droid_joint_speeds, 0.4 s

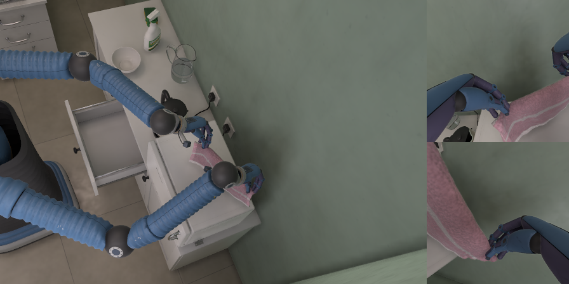R joints 73 47 -23 75 44 -89 -27, 861 -666 1319, 18 -40 -90, 94 33 4, 1, tips 15 30 144, 27 45 142, 6 48 143, -10 42 138. L joints 90 -19 -60 62 29 -89 95, 781 -449 1324, 24 -45 -86, -94 -33 -9, 0, tips 15 -35 144, 23 -41 141, 8 -48 143, -10 -40 136. Torso joints 434. Camera 307 -900 2775, 32 28 -91, 88 -44 17

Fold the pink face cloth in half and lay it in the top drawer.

[-0.03, -0.02, 0.03, 0.00, -0.03, 0.00, -0.01, 1.00, 0.000, 0.000, 0.000, 0.000, 0.000, 0.000, 0.000, 0.000, 0.000, 0.000, 0.000, 0.000, -0.16, -0.08, 0.23, 0.00, -0.28, -0.07, -0.16, 1.00, 0.000, 0.000, 0.000, 0.000, 0.000, 0.000, 0.000, 0.000, 0.000, 0.000, 0.006, -0.001, 0.030]
